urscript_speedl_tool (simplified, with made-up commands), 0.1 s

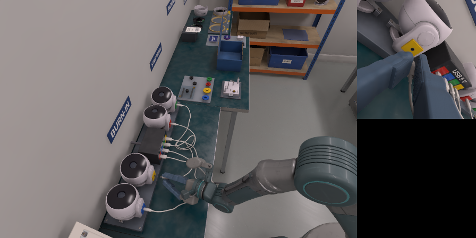R -96 793 395, -86 23 45, 26 -56 79, 7. Base. Camera 866, -4 75 66, 100 6 0

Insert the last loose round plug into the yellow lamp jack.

speedl(in_tool([0.027, -0.007, 0.050, 0.00, 0.00, 0.00]), a=5)
rq_move(255)
set_base([0.000, 0.000, 0.00])
